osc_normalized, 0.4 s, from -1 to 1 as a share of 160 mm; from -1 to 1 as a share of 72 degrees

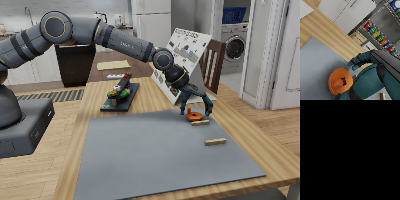R 697 -57 34, 0 0 -100, 97 -24 0, 70, tips 13 -2 105, 20 80 105, 6 81 105. Base. Camera 449 -686 363, 14 91 -39, 98 -17 -4

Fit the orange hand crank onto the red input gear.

[-0.003, 0.002, -0.024, 0.000, 0.000, 0.000, -0.74, 0.000, 0.000, 0.000, 0.000, 0.000, 0.000, 0.000, 0.000, 0.000, 0.000, 0.000, 0.000]
